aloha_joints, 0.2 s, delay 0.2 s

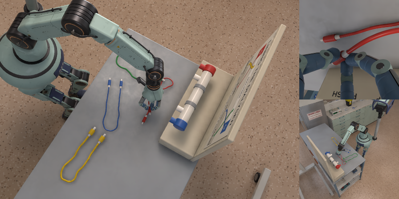R joints 10 35 86 -25 45 -16, 557 -180 70, 8 -34 -94, 92 39 -7, 5, tips 0 -23 145, 3 1 145, -6 -1 147. Torso joints 256. Base. Camera 518 -580 1393, 2 31 -95, 98 16 7
[0.170, 0.605, 1.503, -0.432, 0.790, -0.285, 0.04, 0.000, -0.023, 0.145, 0.003, 0.001, 0.145, -0.006, -0.001, 0.147, 0.256, 0.000, 0.000, 0.000]

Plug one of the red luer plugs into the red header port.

[0.106, 0.487, 1.612, -0.380, 0.730, -0.708, 0.21, 0.000, 0.001, 0.132, -0.028, -0.016, 0.115, 0.028, -0.017, 0.115, 0.256, 0.000, 0.000, 0.000]
